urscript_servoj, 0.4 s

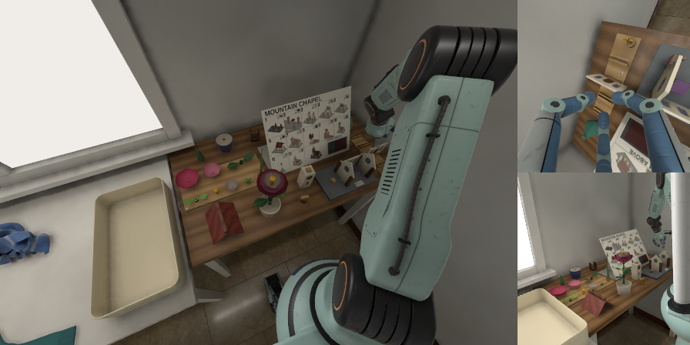R joints 38 40 93 -46 28 -80, 421 -467 156, 3 -52 -85, 16 84 -51, 30, tips 0 -23 147, 20 11 147, -20 12 146. Torso joints 286. Base. Camera 38 189 763, 52 -17 -84, -31 -95 0
servoj([0.6588, 0.7015, 1.6218, -0.7969, 0.4826, -1.3899])
rq_move(201)
set_thumb([0.000, -0.023, 0.147])
set_index([0.020, 0.011, 0.147])
set_middle([-0.020, 0.012, 0.146])
set_torso([0.286])
set_base([0.000, 0.000, 0.0000])

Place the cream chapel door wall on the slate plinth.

servoj([0.7175, 0.8165, 1.4885, -0.6707, 0.4505, -1.2719])
